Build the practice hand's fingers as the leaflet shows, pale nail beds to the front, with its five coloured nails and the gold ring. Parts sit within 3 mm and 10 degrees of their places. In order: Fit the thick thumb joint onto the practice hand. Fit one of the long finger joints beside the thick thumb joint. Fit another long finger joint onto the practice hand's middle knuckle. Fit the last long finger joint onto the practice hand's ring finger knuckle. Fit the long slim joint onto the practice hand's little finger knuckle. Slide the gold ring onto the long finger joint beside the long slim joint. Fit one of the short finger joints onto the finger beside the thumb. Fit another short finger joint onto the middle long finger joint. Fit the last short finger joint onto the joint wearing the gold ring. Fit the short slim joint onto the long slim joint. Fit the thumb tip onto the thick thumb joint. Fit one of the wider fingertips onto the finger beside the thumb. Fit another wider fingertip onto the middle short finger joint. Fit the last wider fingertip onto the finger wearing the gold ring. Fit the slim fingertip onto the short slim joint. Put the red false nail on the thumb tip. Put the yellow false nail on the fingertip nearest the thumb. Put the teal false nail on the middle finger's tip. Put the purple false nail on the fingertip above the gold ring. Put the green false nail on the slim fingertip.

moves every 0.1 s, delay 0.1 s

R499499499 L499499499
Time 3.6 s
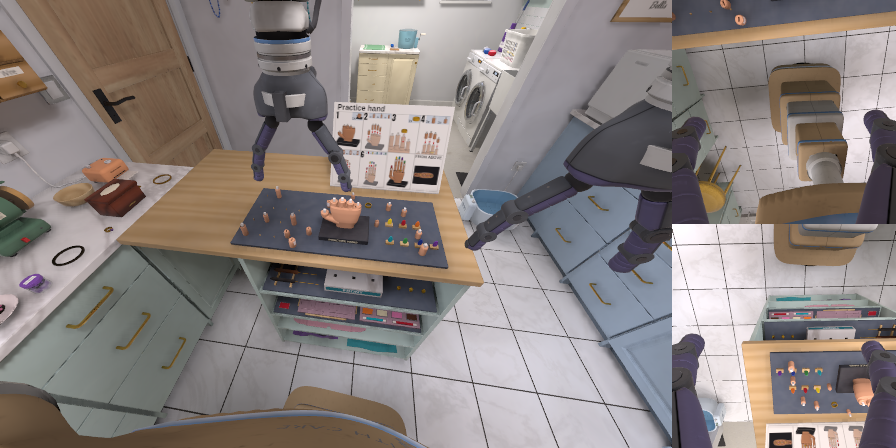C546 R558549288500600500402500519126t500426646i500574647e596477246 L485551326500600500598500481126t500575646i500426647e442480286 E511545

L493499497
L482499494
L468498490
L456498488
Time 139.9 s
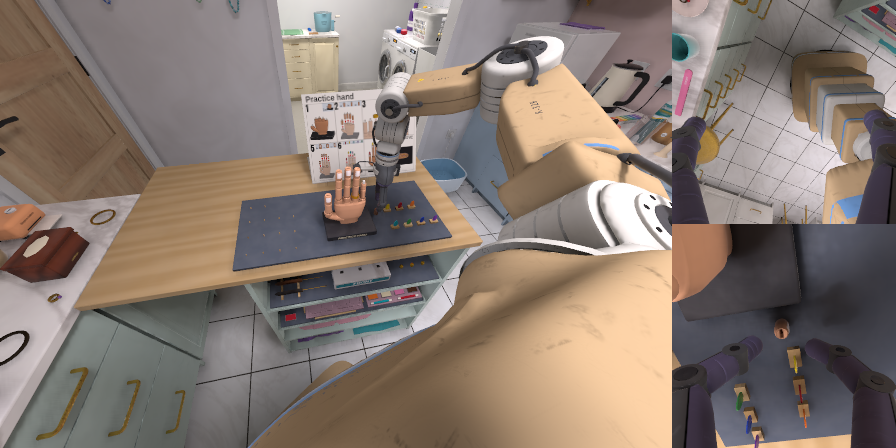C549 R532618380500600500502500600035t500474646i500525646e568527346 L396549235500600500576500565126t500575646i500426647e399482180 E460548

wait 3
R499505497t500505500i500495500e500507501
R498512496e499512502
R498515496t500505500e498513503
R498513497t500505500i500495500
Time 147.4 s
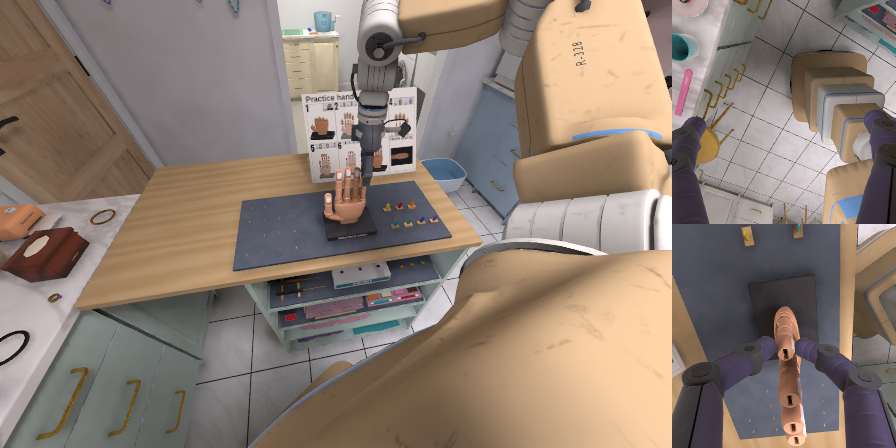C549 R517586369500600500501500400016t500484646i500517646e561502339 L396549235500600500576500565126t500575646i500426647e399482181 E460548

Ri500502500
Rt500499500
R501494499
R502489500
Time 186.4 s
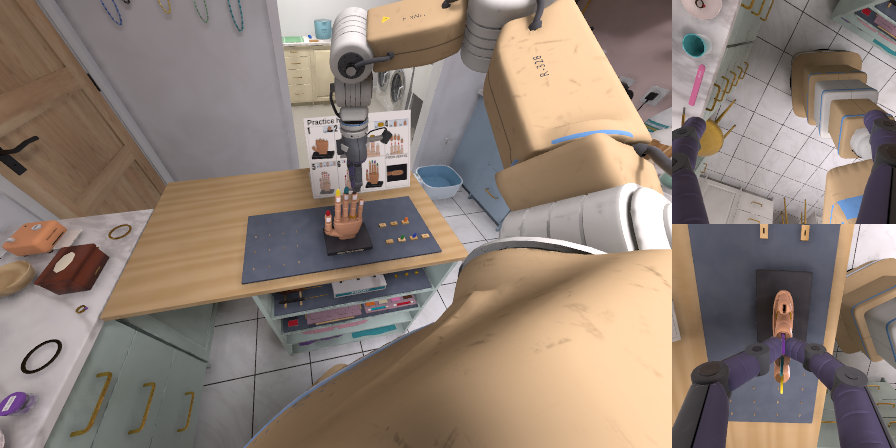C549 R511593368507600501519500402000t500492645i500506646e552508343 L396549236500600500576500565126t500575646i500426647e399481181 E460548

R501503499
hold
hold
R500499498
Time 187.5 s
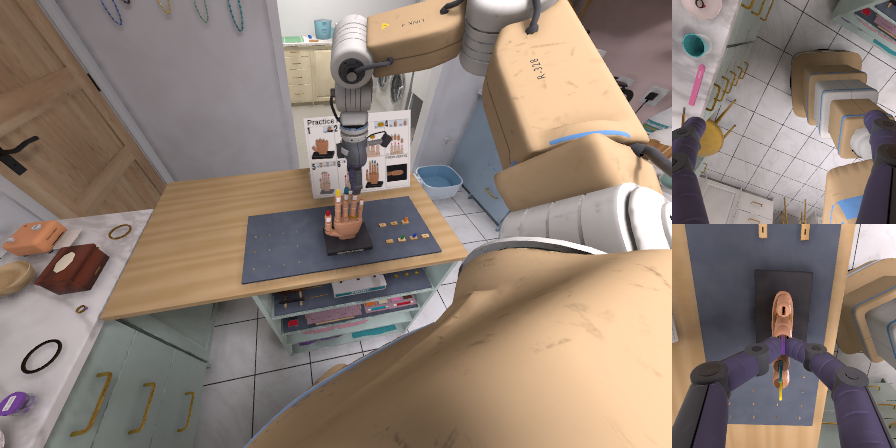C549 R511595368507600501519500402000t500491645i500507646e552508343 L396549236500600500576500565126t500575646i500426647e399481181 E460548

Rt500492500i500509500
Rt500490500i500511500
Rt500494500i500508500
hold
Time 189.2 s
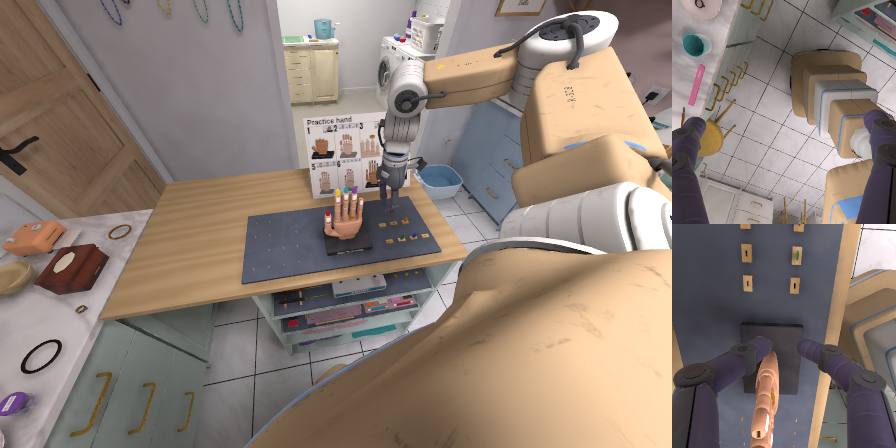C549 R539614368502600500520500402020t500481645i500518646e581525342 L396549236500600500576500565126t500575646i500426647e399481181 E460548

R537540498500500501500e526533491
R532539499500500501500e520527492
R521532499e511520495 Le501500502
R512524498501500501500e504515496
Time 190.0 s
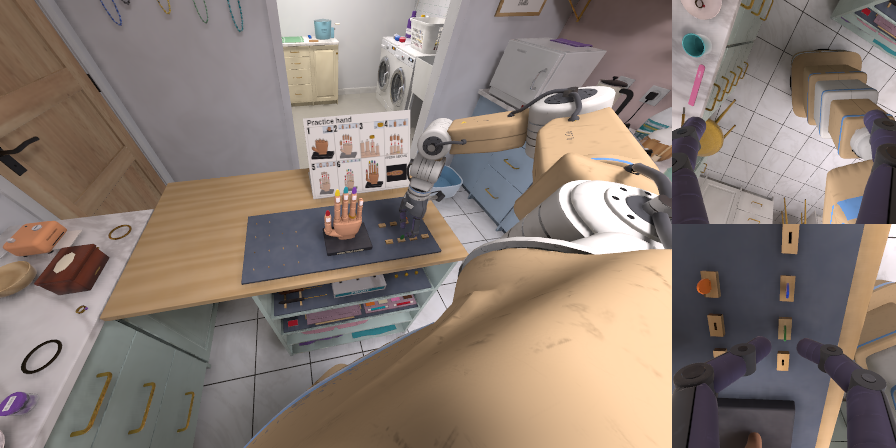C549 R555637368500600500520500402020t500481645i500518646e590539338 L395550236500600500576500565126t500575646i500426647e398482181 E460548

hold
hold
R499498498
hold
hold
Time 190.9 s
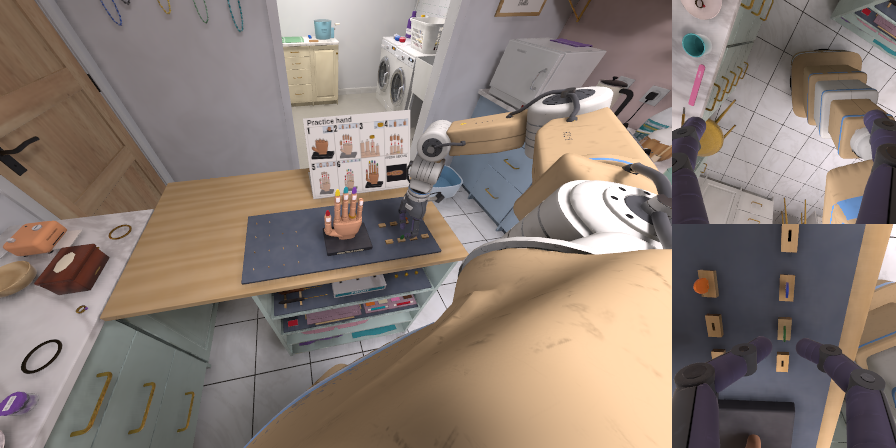C549 R554639368500600500520500402016t500484645i500516646e589540339 L395550236500600500576500565126t500575646i500426647e398481181 E460548

R498513499t500503501i500496500
R499509499t500504500i500495500
R500504498t500505500i500494500
R500501498t500505500i500495500
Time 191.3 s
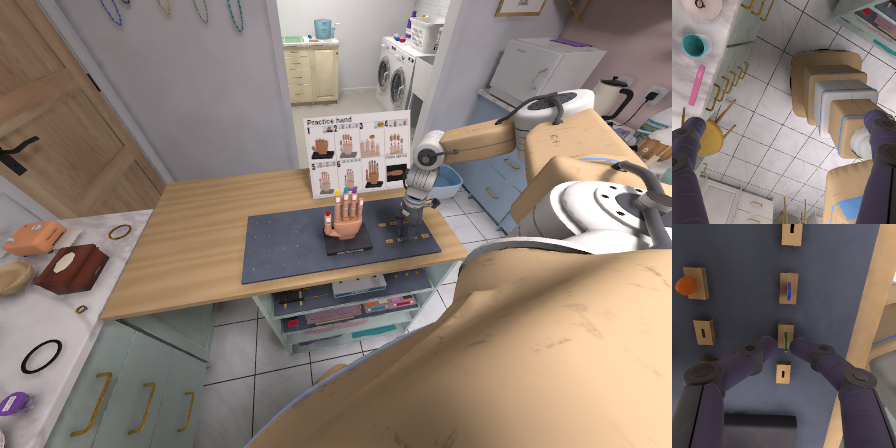C549 R554644368500600500520500402006t500488646i500511647e587541340 L395550236500600500576500565126t500575646i500426647e399481181 E460548

Rt500505500i500495500
Rt500505500i500495500
Rt500502499i500496498
R500494499t500506496i500489494
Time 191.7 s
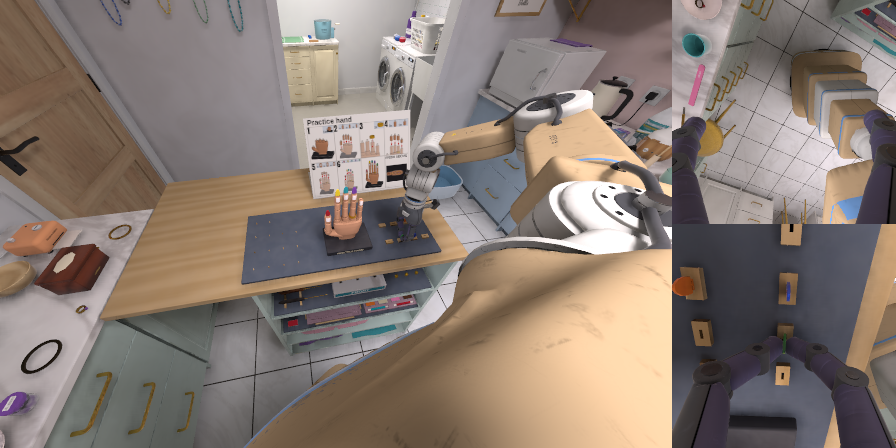C549 R554644368500600500520500402000t500492647i500508647e587541340 L395550236500600500576500565126t500575646i500426647e398481181 E460548

R500489499t500511494i500482490
R497483499t500512494i500482490
R493478499
R484469499i500483491
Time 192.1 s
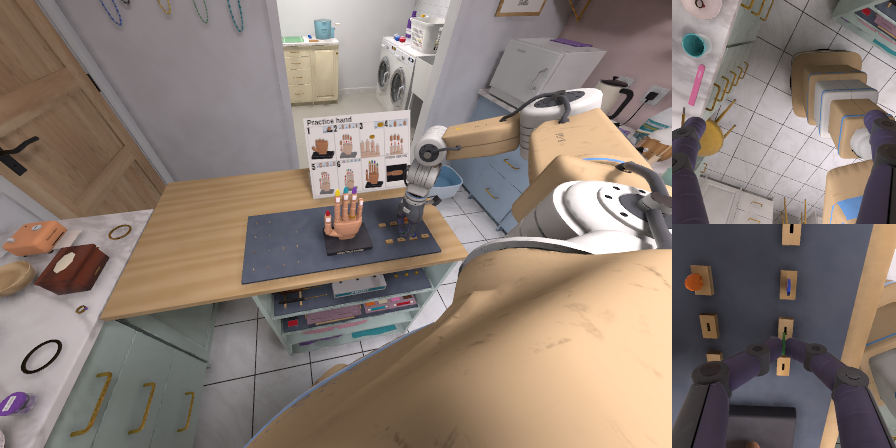C549 R552638368500600501520501402000t500493645i500506646e589539339 L395550236500600500576500565126t500575646i500426647e398481181 E460548

R477463499
R472459500
R469458501499501500500e479482510
R467458500e476476510
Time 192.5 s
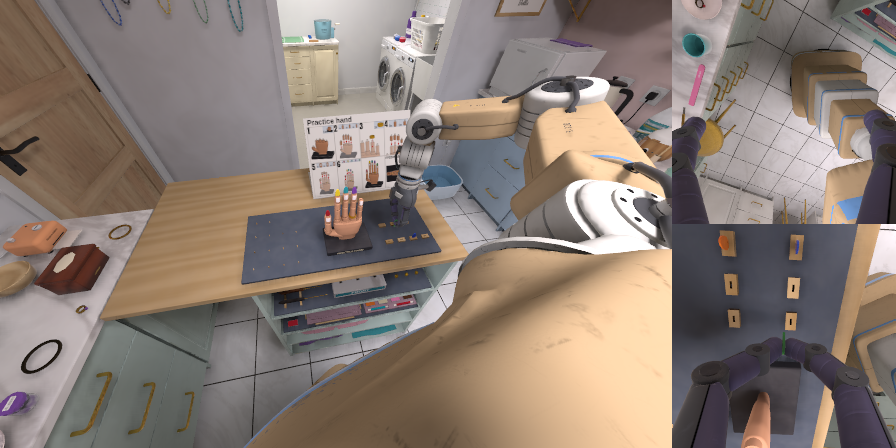C549 R542622368499600500519501402000t500493645i500506646e584534341 L395550236500600500576500565126t500575646i500426647e398481181 E460548

R467459500e473471509
R467459500e470467507
R466459500e467469506
R467463500e467471503
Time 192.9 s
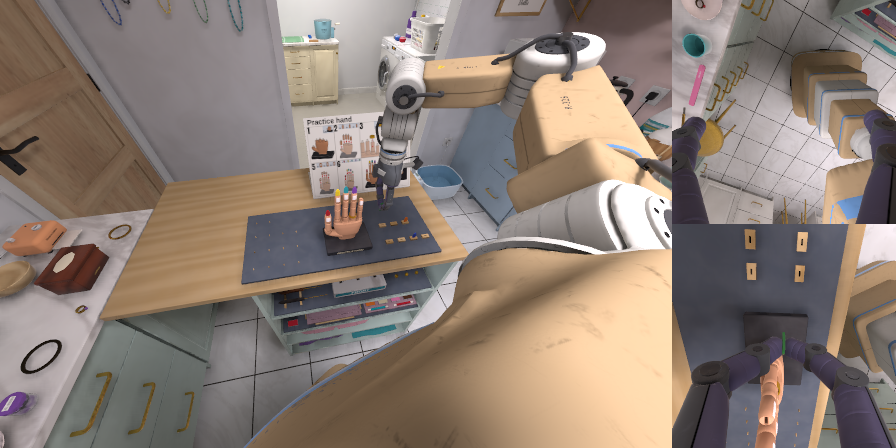C549 R528606369499600500519500402000t500493645i500506646e573522344 L396549236500600500576500565126t500575646i500426647e399481181 E460548

R468467500e467473501
R473476500500501500500e472480500
R481486500
R490494499
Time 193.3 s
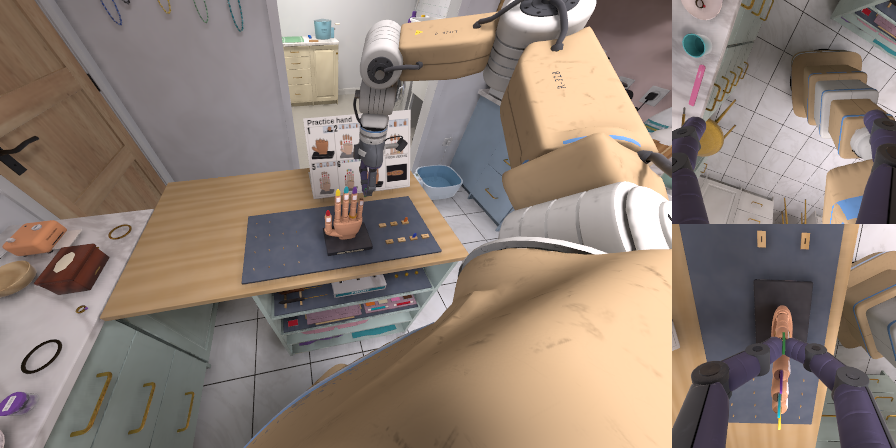C549 R517596369500600500518500402000t500493645i500506646e563513344 L396550236500600500576500565126t500575646i500426647e399481181 E460548

hold
hold
hold
hold
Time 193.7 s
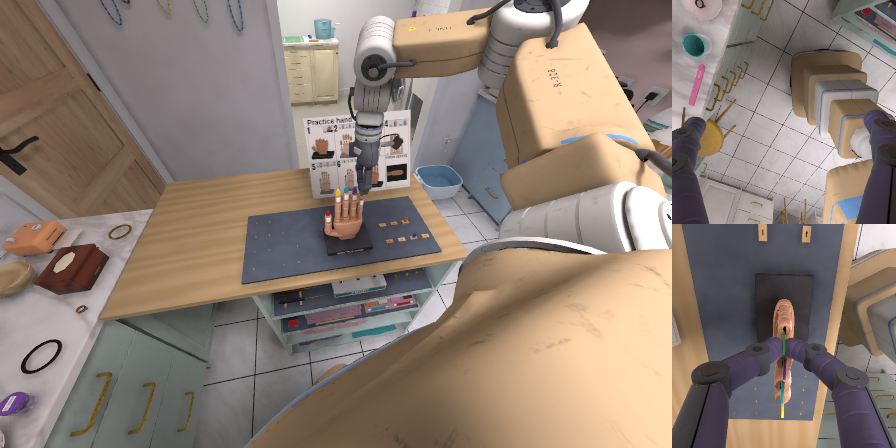C549 R516596369500600500518500402000t500493645i500506646e562513344 L396549236500600500576500565126t500575646i500426647e399481181 E460548

hold
R500500499
R500502498
R501503498
R501504498
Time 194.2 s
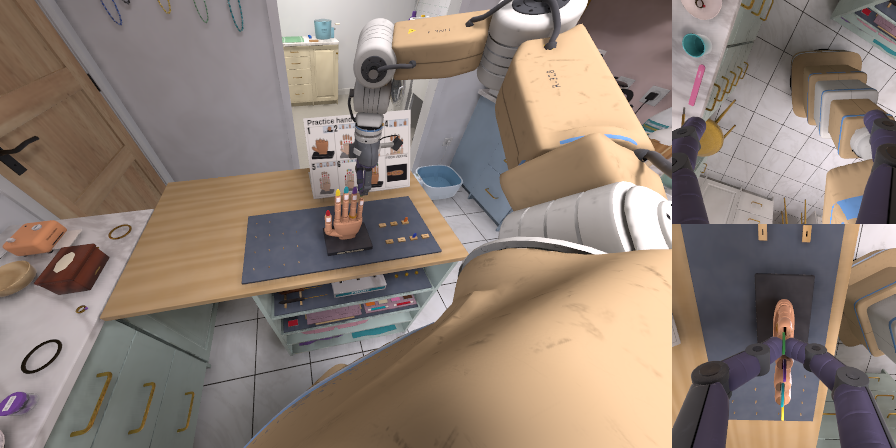C549 R516597369500600500518500402000t500493645i500506646e562514344 L396550236500600500576500565126t500575646i500426647e399481181 E460548

R501505498
R500505498
R500504498
R500504499
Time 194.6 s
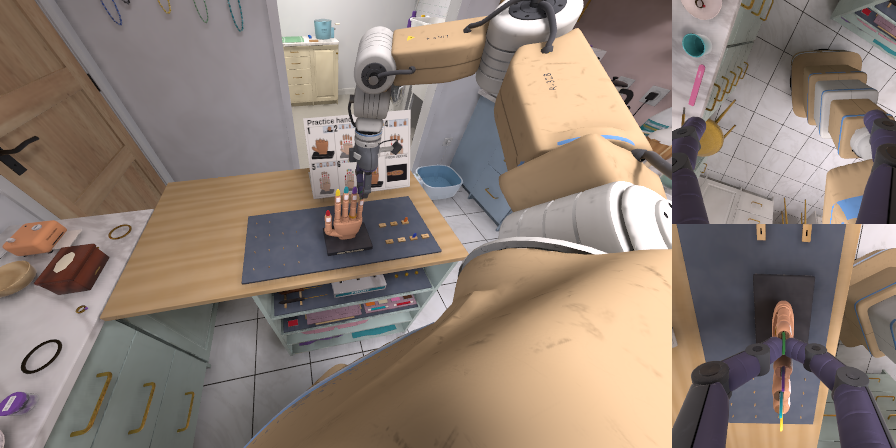C549 R516600369500600500518500402000t500493645i500506646e562515345 L396549236500600500576500565126t500575646i500426647e399481181 E460548

R501504499
hold
R500500498
hold
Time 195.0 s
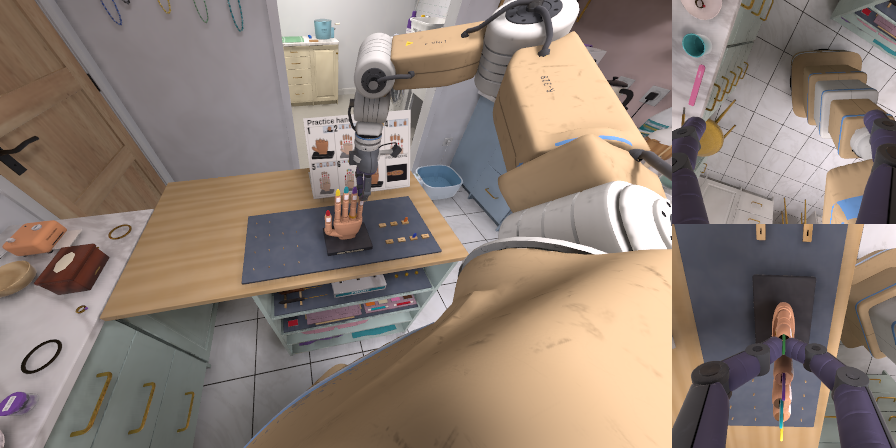C549 R516601369500600500518500402000t500493645i500506646e562516345 L396549236500600500576500565126t500575646i500426647e399481181 E460548

hold
Rt500509496i500487494
Rt500503499i500495498
Rt500499500i500501500
Rt500497500i500503500
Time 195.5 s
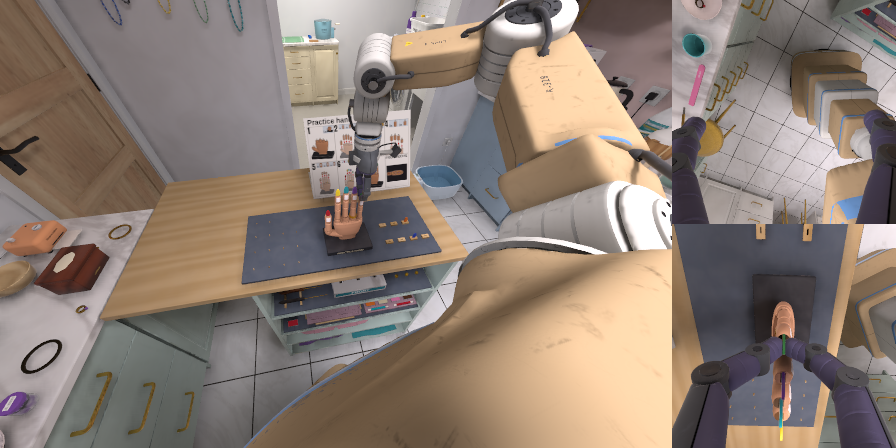C549 R516601369500600500518500402000t500492645i500507646e562516345 L396550236500600500576500565126t500575646i500426647e399481181 E460548

Rt500495500i500505500
Rt500489500i500511500
Rt500492500i500509500
hold
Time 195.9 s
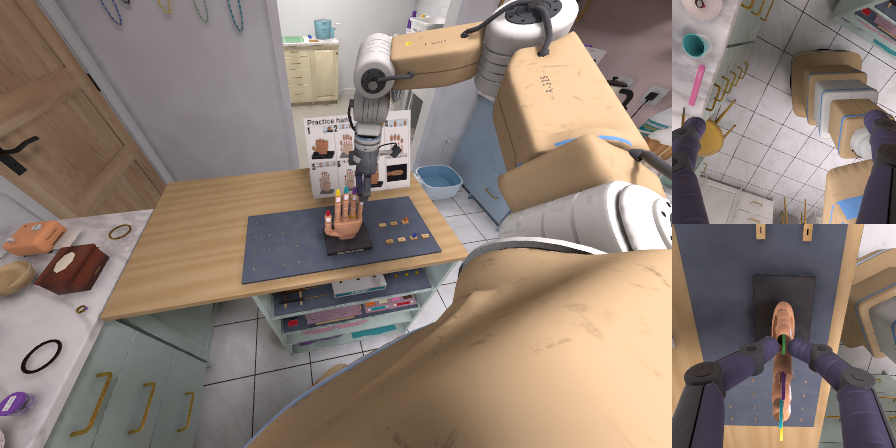C549 R516601369500600500518500402014t500484646i500514646e562516345 L396550236500600500576500565126t500575646i500426647e399481181 E460548

hold
R501497499
R501495499
R500489499
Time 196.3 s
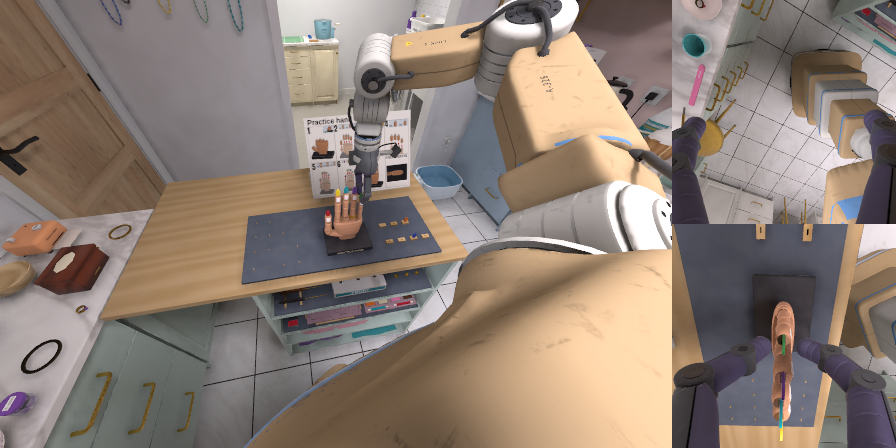C549 R516601369500600500518500402020t500481645i500518646e562516345 L396549236500600500576500565126t500575646i500426647e399481181 E460548

R502483500t500500501
R512483506
R524487514
R534490522
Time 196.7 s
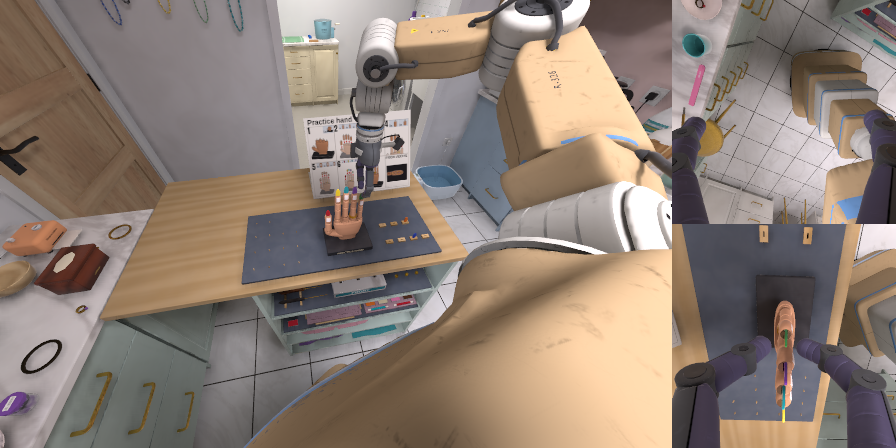C549 R519595371500600500518500402020t500481646i500518646e565514344 L396550236500600500576500565126t500575646i500426647e399481181 E460548

R541491527
R541493526
R538495523
R529498518
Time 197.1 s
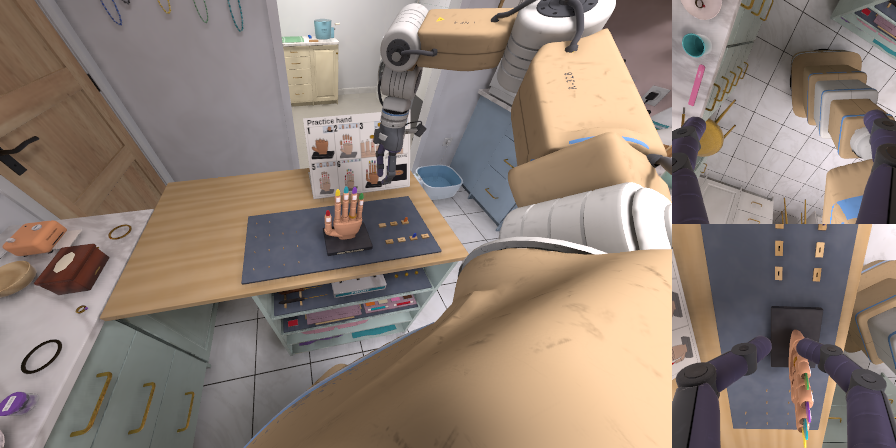C549 R535593382499600499518500402020t500481646i500518646e571515343 L396549236500600500576500565126t500575646i500426647e399481181 E460548

R519500511e498498500
R510500505
hold
hold
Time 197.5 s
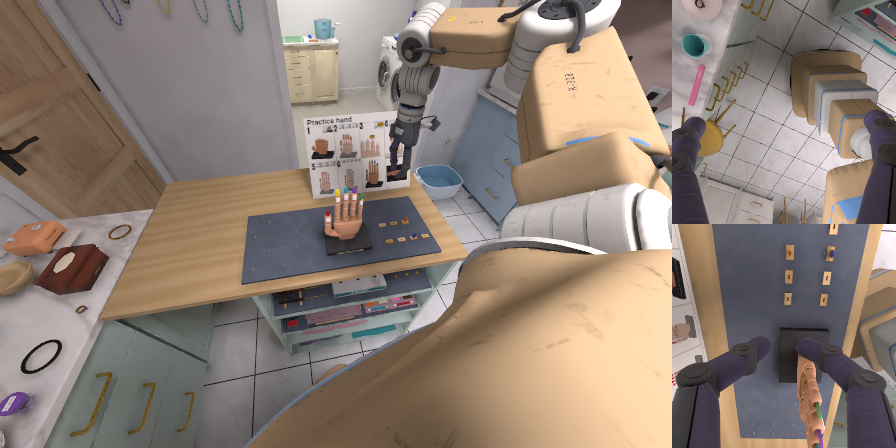C549 R542593387499600499518500402020t500481646i500518646e571514343 L395550236500600500576500565126t500575646i500426647e399481181 E460548

hold
hold
hold
hold
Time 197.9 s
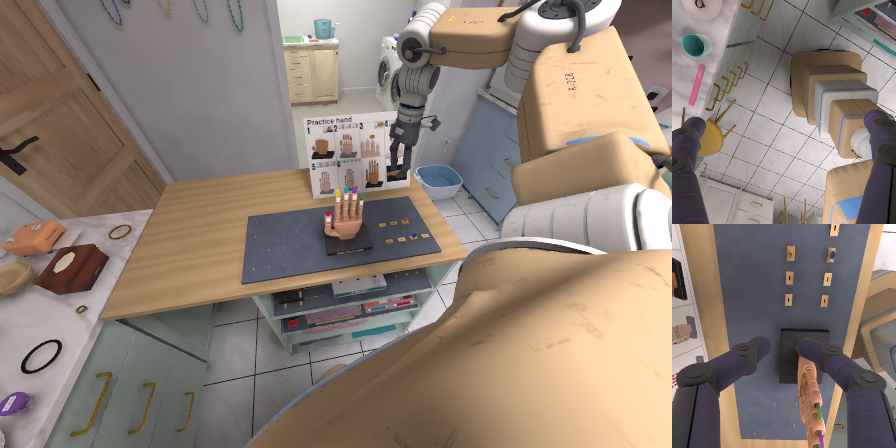C549 R542593387500600500518500402020t500481646i500518646e571514343 L396550236500600500576500565126t500575646i500426647e399481181 E460548

hold
hold
hold
hold
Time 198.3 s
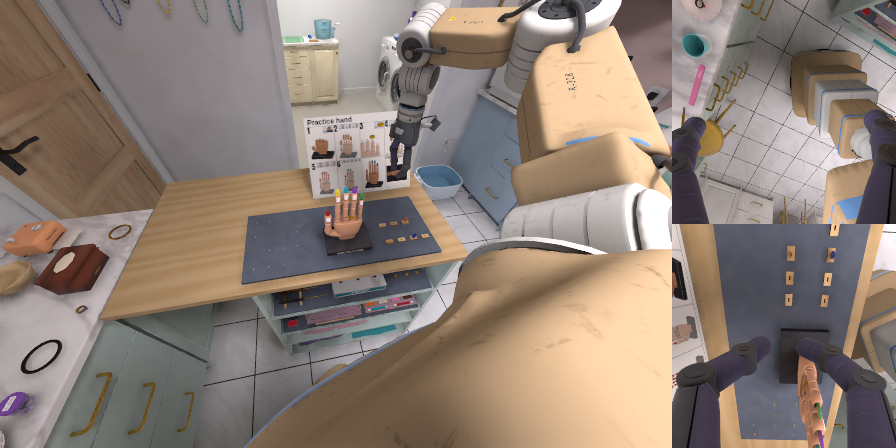C549 R542593387500600500518500402020t500481646i500518646e571514343 L396550236500600500576500565126t500575646i500426647e399481181 E460548

done
